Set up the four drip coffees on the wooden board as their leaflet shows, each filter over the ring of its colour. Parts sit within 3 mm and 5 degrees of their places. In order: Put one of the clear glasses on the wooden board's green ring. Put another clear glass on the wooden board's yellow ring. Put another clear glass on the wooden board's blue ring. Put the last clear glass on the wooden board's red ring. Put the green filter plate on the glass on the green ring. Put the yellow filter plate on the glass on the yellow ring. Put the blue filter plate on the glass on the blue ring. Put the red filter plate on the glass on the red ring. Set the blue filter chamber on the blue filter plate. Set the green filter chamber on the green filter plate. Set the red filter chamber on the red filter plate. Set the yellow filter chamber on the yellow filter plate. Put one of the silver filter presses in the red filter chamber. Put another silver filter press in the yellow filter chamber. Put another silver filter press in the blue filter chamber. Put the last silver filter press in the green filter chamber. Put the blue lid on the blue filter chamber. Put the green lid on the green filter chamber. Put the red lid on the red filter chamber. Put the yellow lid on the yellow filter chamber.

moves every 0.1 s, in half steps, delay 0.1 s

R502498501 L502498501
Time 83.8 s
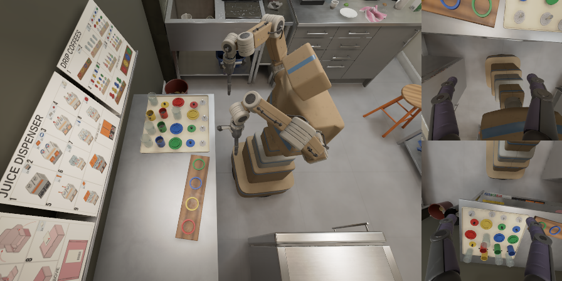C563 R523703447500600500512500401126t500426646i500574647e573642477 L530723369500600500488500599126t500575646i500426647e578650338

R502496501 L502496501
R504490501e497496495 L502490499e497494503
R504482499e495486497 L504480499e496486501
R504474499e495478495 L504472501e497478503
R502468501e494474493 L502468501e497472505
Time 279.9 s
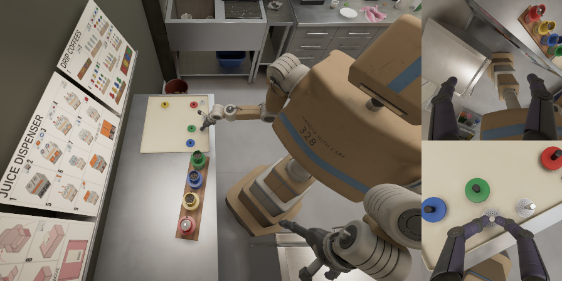C563 R489772421463591519547500589008t500488646i500513646e575700397 L562643250500600500438500578126t500575646i500426647e619571249

R500428494e511498510
R496410486502496499500i500492497e505498505
R491400475502494499500t500505498e497498505
R485400459500490500500e487500514
R479410446501488502500
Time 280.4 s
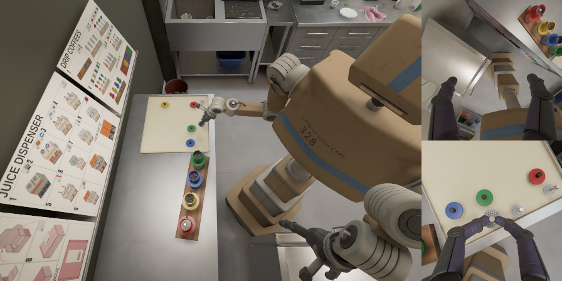C563 R488751418462590519544500590008t500488646i500513646e578699399 L562643250500600500438500578126t500575646i500426647e619571249

R476422432501484502500
R472432418500480500500
R471448408500480500500
R474458401498480501500
R477468399498478499500
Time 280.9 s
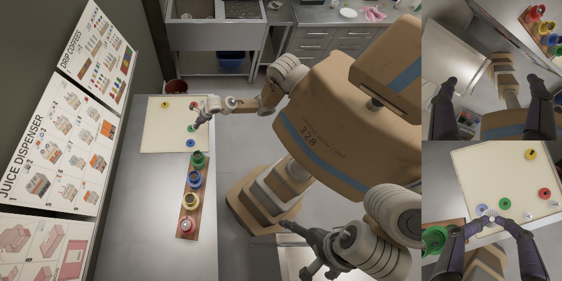C563 R480732398458590514530499595008t500488646i500513646e568699406 L562643250500600500438500578126t500575646i500426647e619571249

R479476392498476499500
R484484393500476500500
R486488392498476501500
R490494393498478501500
R495496389498478501500
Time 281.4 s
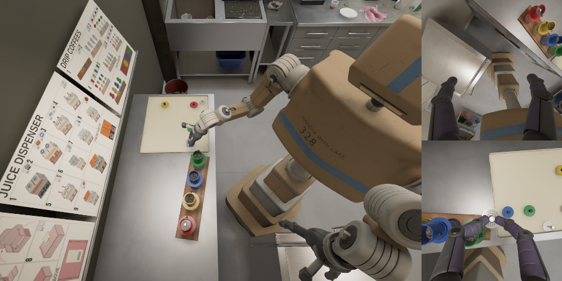C563 R474727369457590505510499600008t500488646i500513646e552698402 L562643250500600500438500578126t500575646i500426647e619571249

R497496389498476501500
R500496390498476499500
R504498389498476499500
R508498390498476501500
R510496392498476501500
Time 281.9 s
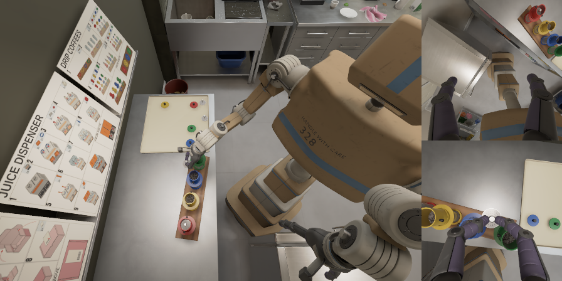C563 R473727339457590496488499599008t500488646i500513646e541696390 L562643250500600500438500578126t500575646i500426647e619571249

R513496393498476501500
R516498398498478499500
R518500406498480499500
R517502423500484500500
R515506438500486500500
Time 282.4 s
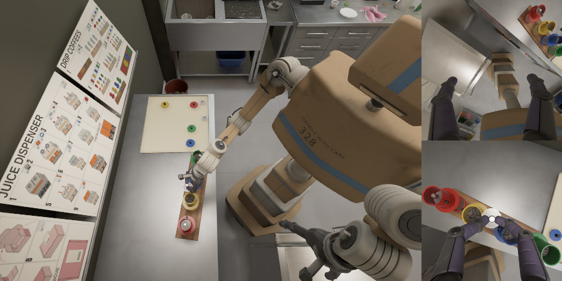C563 R476728311459590487469500595008t500488646i500513646e535691374 L562643249500600500438500578126t500575646i500426647e619571249

R510508460498490499500
R509508481498494499500
R507504494
R504500499
hold
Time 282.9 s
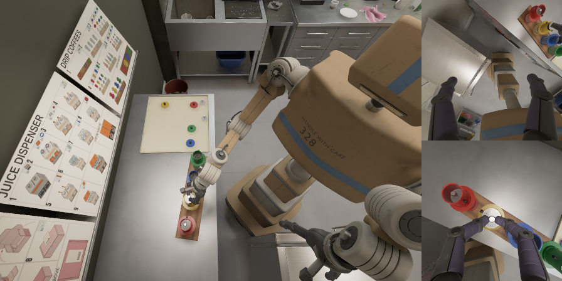C563 R478730300461591484461500592008t500488646i500513646e534689368 L562643249500600500438500578126t500575646i500426647e619571249

hold
hold
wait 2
R503506503
R503516503
R501522504
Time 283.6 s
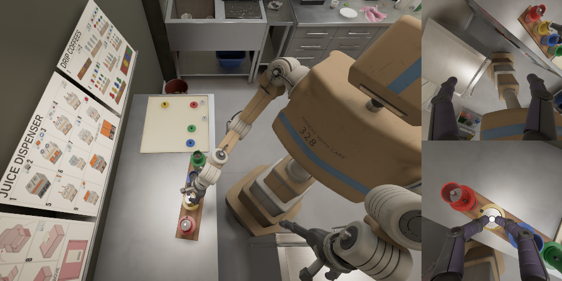C563 R478732301461591484461500592008t500488646i500513646e534690369 L562643249500600501438500578126t500575646i500426647e619571249

R501522504
R502520501
R502516501
R502508501
R502504501
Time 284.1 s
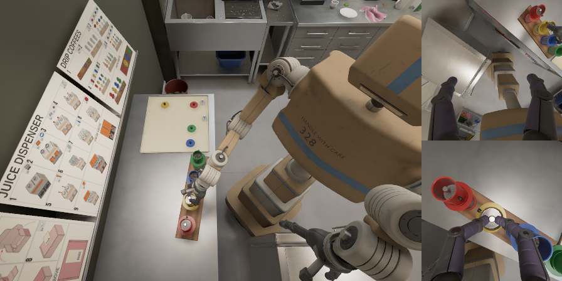C563 R478738301461591484461500592008t500488646i500513646e534690370 L562643249500600501438500578126t500575646i500426647e619571249

R502500499
hold
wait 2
Rt500502499i500496498
Rt500499500i500499500
Rt500498500i500502500
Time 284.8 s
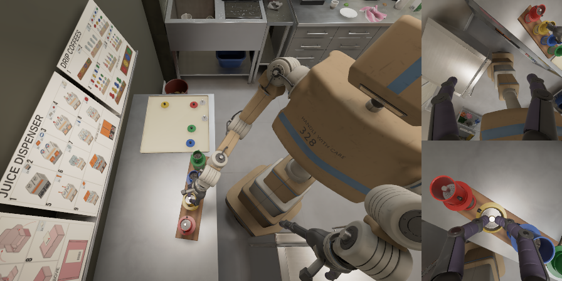C563 R478738301461591484461500592009t500488646i500513646e534690370 L562643249500600501438500578126t500575646i500426647e619571249

hold
hold
Rt500499500
Ri500501500
hold
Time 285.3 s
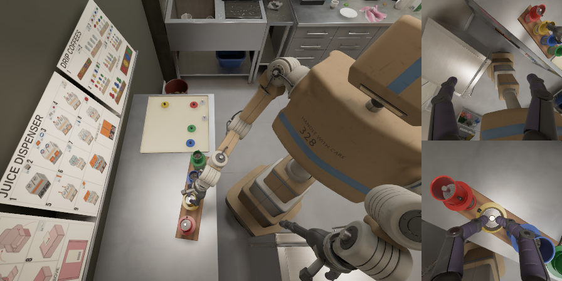C563 R478738301461591484461500592012t500485646i500515646e534690370 L562643249500600501438500578126t500575646i500426647e619571249

hold
R502482501t500495500i500504500
R502466506i500504500
R495460526500506500500
R489462553500510500500
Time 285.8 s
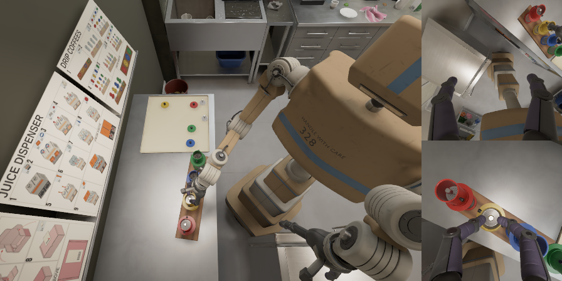C563 R478734302461591484462500592021t500481646i500518646e534690370 L562643249500600501438500578126t500575646i500426647e619571249

R484478579500516500500
R480498596500520500500
R480508605502520499500
R483512608502520501500
R489512606501520502500
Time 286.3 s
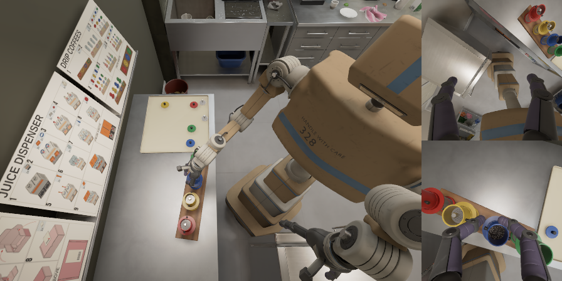C563 R472732326459591490477501597023t500480646i500519647e538694381 L562643250500600501438500578126t500575646i500426647e619571249

R492512603500520500500
R495512605502522499500
R498510602502520499500
R503512605502520501500
R508512606502520501500
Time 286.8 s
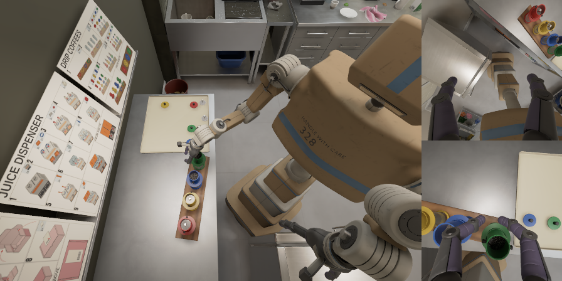C563 R470735352458591497494501600023t500480646i500519647e547698395 L562643250500600501438500578126t500575646i500426647e619571249

R509510603502520499500
R511510603500520500500
R513512604501522502500
R518512605502522501500
R521512602502520499500
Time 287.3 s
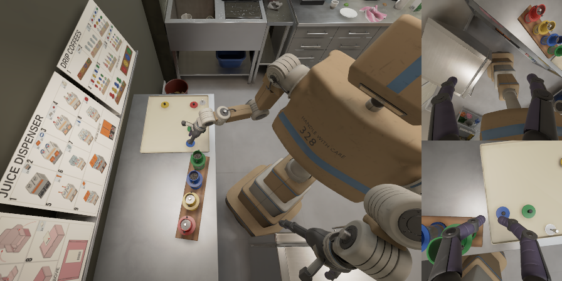C563 R473740384458591506515501599023t500480646i500519647e561699401 L562643250500600501438500578126t500575646i500426647e619571249

R524510603502520499500
R527510602502522501500e528500495
R529512600502522501500e521500494
R534514603500522500500e515500488
R537514598500522500500e509500487
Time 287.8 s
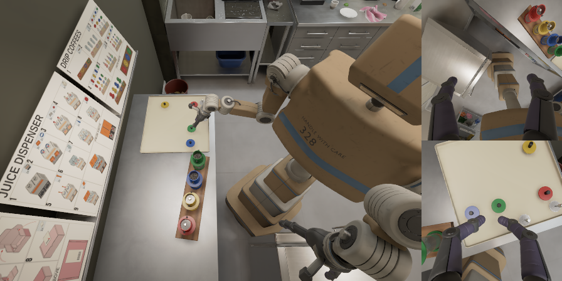C563 R480744413460591514534500594023t500480646i500519647e570700396 L562643250500600500438500578126t500575646i500426647e619571249

R538522597502522499500e506500492
R538530587502520499500e505500503
R535546576502518501500e509500516
R529556561502514501500e511498524
R521556540502510499500e509498525
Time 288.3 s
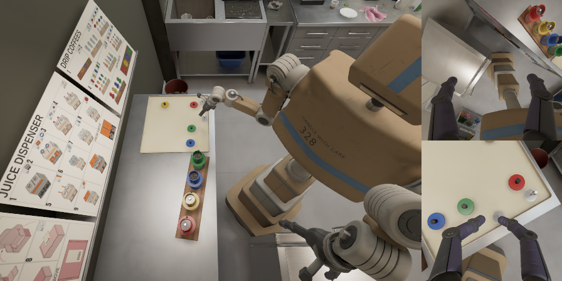C563 R489753435464591521550500587023t500480646i500519647e571700393 L562643250500600501438500578126t500575646i500426647e619571249

R514552521500506500500e505498519
R508538506
R504524501
R504510499
hold
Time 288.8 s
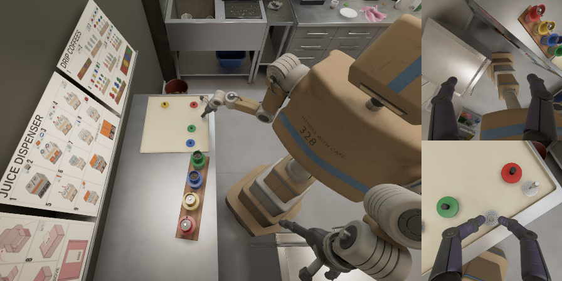C563 R492766441465591523554500584023t500480646i500519647e572700397 L562643250500600500438500578126t500575646i500426647e619571249

hold
hold
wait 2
R502506499
R504514499
R502518501
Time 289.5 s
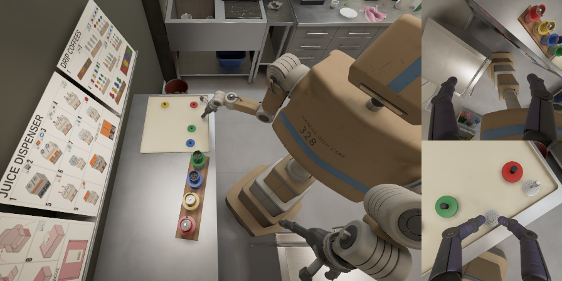C563 R492767441465591523554500584023t500480646i500519647e572700398 L562643250500600500438500578126t500575646i500426647e619571249

R502518501
R502516499
R504512499
R502506499
R502502499
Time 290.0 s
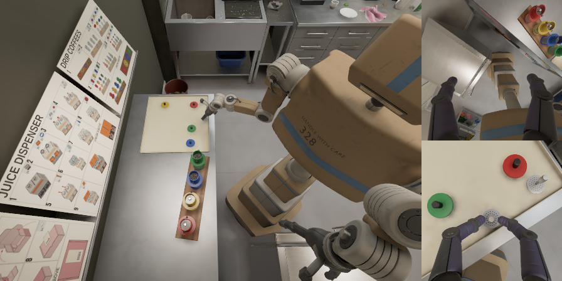C563 R492772441465591523554500584023t500480646i500519647e571700398 L562643250500600500438500578126t500575646i500426647e619571249

R502500499
hold
hold
Rt500504500i500495500
hold
Rt500504500i500495500
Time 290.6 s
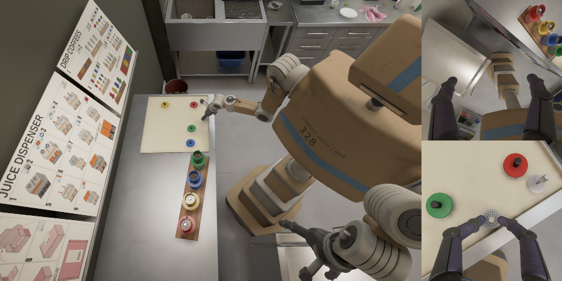C563 R492773441465591523554500584019t500482646i500517647e571700398 L562643250500600500438500578126t500575646i500426647e619571249

Rt500504500i500495500
Rt500504500i500495500
Rt500504500i500495500
Rt500501499i500496498
Rt500504498i500492496
Rt500505498
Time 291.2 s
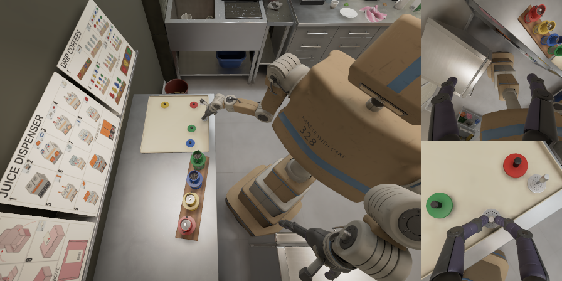C563 R492773441465591523554500584010t500486646i500512647e571700398 L562643250500600500438500578126t500575646i500426647e619571249

Rt500506498i500492497
hold
hold
R502484499
R502468499
R501448498
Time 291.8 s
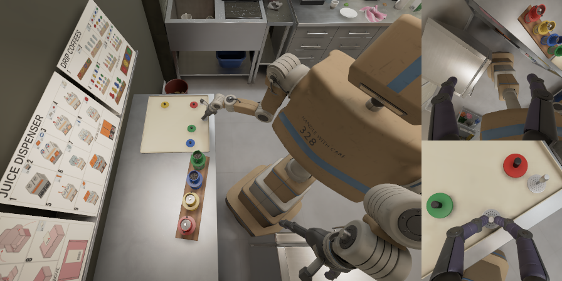C563 R492772441465591523554500584009t500486646i500511646e571700398 L562643250500600500438500578126t500575646i500426647e619571249

R501432496
R496418486500498500500
R492404477500494500500
R487404466500490500500
R482412455500488500500
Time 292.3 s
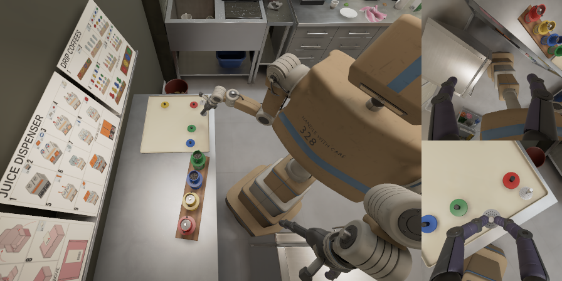C563 R491755439464591523553500585009t500486646i500511646e571700393 L562643250500600500438500578126t500575646i500426647e619571249

R476420440500486500500
R472432427499482498500
R474446418499480498500e477500490
R474454410498480501500e480500489
R477466407498478501500
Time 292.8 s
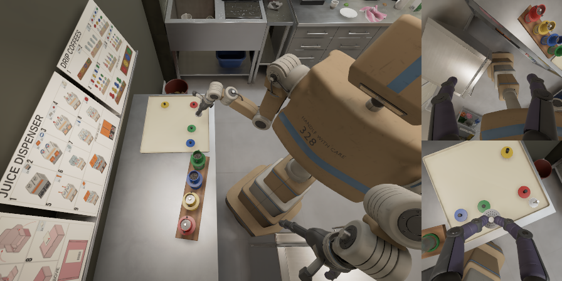C563 R484734423461590518541499591009t500486646i500511646e566701388 L562643250500600500438500578126t500575646i500426647e619571249

R482474401498476501500
R485482398500476500500
R489488397498476501500
R495494398498474499500
R496494393498474501500
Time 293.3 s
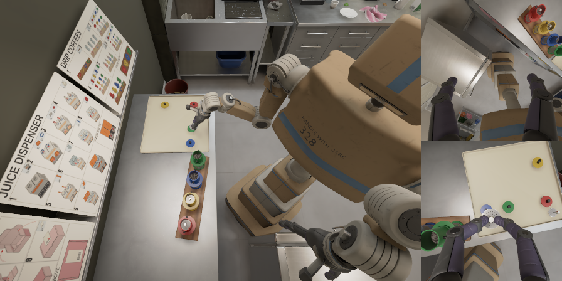C563 R479727397459590510522499598009t500486646i500511646e564701389 L562643250500600500438500578126t500575646i500426647e619571249

R499498397498474501500
R503498396498472501500
R506498397498472501500e480498479
R508500397498472499500e477496475
R509498396498472499500e473496476
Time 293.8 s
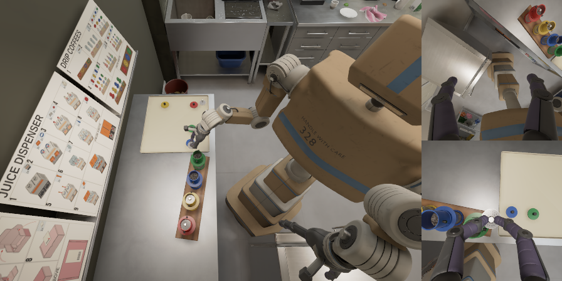C563 R478727365457590499495499600009t500486646i500511646e559700388 L562643250500600500438500578126t500575646i500426647e619571249

R510498398498472501500e472494474
R512500404498474501500e472494474
R513502410498474499500e473492476
R511504427498478499500e476494480
R511506441498482501500e479494485
